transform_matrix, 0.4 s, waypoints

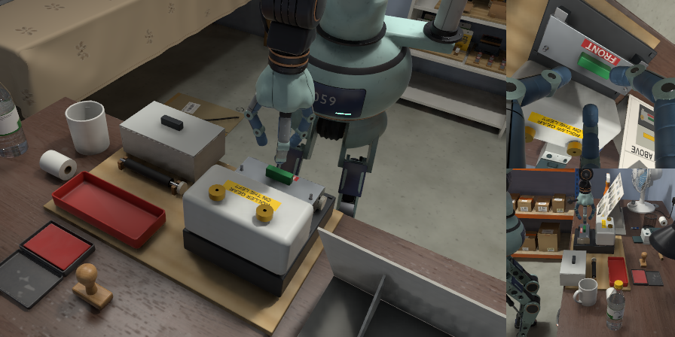R 394 -48 179, 1 0 -100, 20 98 0, 44, tips 0 -31 147, 26 15 147, -26 15 146. Base. Camera 997 74 648, -73 -20 -65, -30 95 5
matrix: -0.979 0.203 0.006 0.394 0.203 0.979 0.001 -0.048 -0.006 0.002 -1.000 0.179; gripper: 0.044; thumb: 0.000 -0.031 0.147; index: 0.026 0.015 0.147; middle: -0.026 0.015 0.146
base: 0.000 0.000 0.000

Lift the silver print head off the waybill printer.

matrix: -0.980 0.198 0.005 0.394 0.198 0.980 -0.001 -0.047 -0.005 0.000 -1.000 0.120; thumb: 0.000 -0.030 0.147; middle: -0.027 0.015 0.146
